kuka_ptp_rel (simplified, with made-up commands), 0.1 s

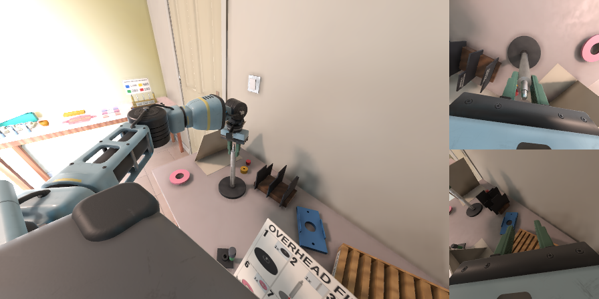R joints 33 54 -4 123 -111 67 -1, 492 -295 323, 68 48 -56, 58 -82 0, 42. L joints 105 40 -96 63 -86 87 -151, 588 345 242, 0 0 -100, -10 99 0, 26. Torso joints 500. Base. Head 36 35. Camera 108 51 654, 66 48 -58, 58 -81 0

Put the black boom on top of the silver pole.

L: PTP_REL {A1 -0.01, A2 -0.15, A3 0.02, A4 -0.10, A5 0.00, A6 -0.05, A7 0.52}
L: GRIP(37.7)
